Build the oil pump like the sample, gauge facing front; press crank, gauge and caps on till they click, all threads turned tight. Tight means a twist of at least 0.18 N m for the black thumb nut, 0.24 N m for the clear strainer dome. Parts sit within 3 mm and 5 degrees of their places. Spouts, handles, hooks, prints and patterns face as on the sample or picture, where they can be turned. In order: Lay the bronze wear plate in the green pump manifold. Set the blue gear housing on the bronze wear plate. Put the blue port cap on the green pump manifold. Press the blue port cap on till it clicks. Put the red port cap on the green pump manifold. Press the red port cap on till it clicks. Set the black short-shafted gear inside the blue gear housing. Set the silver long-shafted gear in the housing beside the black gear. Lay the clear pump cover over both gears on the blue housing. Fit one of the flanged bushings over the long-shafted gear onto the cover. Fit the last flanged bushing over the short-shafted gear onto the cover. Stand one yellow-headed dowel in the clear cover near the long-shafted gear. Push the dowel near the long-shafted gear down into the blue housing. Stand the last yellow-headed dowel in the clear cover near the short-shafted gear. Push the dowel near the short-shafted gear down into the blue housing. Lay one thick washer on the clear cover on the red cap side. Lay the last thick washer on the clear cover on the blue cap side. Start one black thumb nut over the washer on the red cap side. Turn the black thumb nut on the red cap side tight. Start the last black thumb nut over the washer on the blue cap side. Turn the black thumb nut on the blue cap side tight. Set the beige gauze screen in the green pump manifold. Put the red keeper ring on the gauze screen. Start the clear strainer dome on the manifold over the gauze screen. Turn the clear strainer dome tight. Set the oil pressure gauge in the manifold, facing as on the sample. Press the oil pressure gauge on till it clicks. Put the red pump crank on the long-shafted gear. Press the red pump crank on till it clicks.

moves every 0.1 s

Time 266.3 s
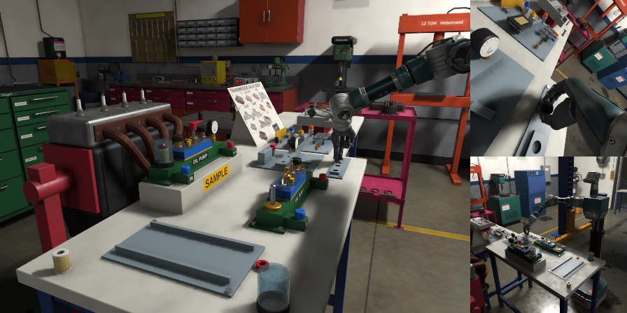C516 R595588556500600500541500591023t515528625i524565626m506566626r490540563l479540557e651500500

R500487497500498500500r500500497l500500498
R493480487500495500500l500500498
R484478472500492500500r500500497l500500498
R474480459500489500500l500501498
R471482454500488500500t501513497r500501497l500501498
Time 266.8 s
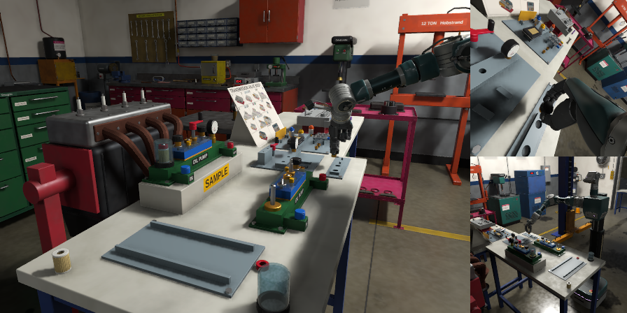C516 R587579544500600500529500596022t516528624i523565625m507566626r490540559l479540553e655499499

R470483453500488500500t501515496i500494498m499491496l500501498
R470482453500488500500t501517495i499493498m499490496l500501498
R470482452500488500500t501518495r499501499
R470482452499488500500m500490496l500501499
R470483452499489500500r500501499
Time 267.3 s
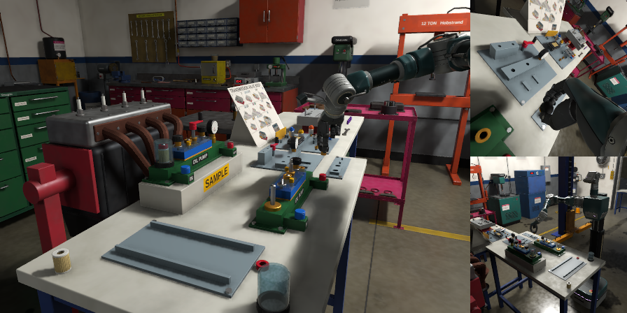C516 R573571522500600501509499600021t516529624i523565625m506565625r490541557l478542551e650498500

R470483453499489500500t500512497i500496499m500492497r500501499
R470483453500488500500
R470482453500488500500r500501499
R470482453500488500500
R470483453499488500500e467489500
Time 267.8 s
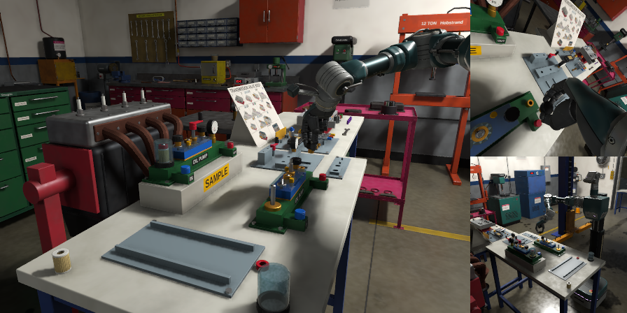C516 R556561496500600501486499599022t516528624i524564625m506565625r490543556l478542551e636495501

R470483453499488500500e464487498
R470482452500488500500
R470482452500488501500
R470483452500488501500
R471489453500487500500
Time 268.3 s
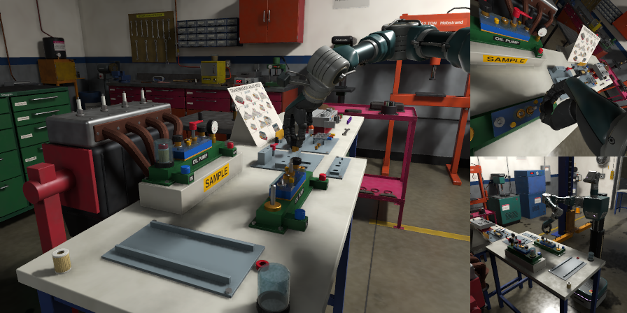C516 R541553474499600500467499595022t516528624i524564625m506565625r490543556l478542551e615489499

R470498453500485500500
R475512459499485500500e468500489
R483525471499486500500
R492529485500489500500t500513496
R497525494500492501500t500515496i499495499m500490496
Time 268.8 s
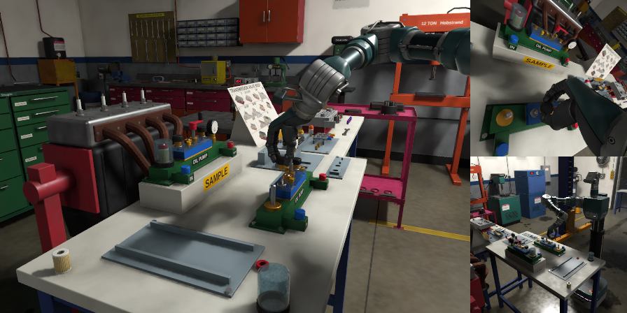C516 R530561456500600500444500583022t516528624i524564625m506565625r490543556l478542551e599491493

R500516498500496501500t501517495
R501509499t500512497i499497500m500492497
R500503498500499500500i499497499
R500501498
hold
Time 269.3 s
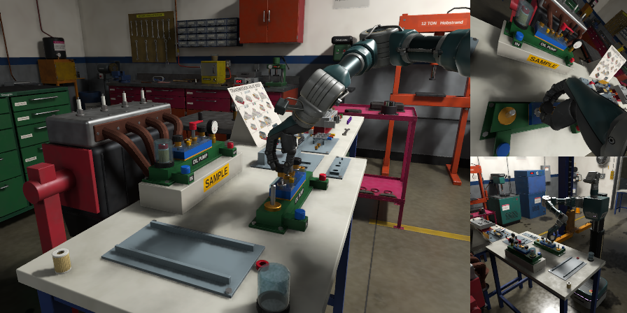C516 R530565456500600500442500581022t516528624i524565625m507565625r490543556l478542551e599493494

hold
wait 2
R502501498
R503502497
R502503498
R501504499
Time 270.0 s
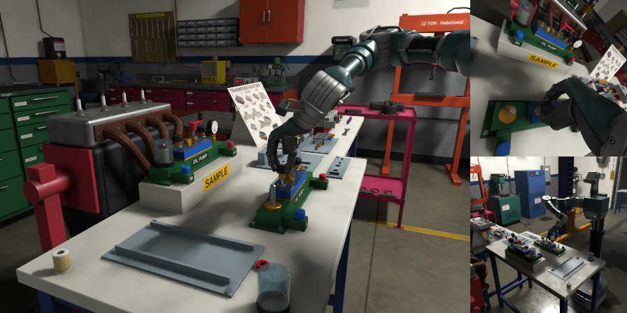C516 R530566456500600500442500581022t516528624i524565625m507565625r490543556l478542551e599494494

R500505499
R500506498
R501505498m499491496
R501503498
hold
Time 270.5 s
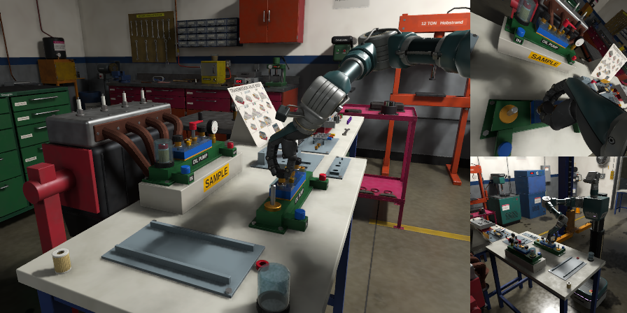C516 R530569456500600500442500581022t516528624i524565625m506565625r490543556l478542551e599495493

R501500499
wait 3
R501501499
Rt499513497
Rt500515496i500495499m500490496
Rt500517495
Rt500518495i499494499m500489496
R501501499500502500500i499495499
R501501499500510500500
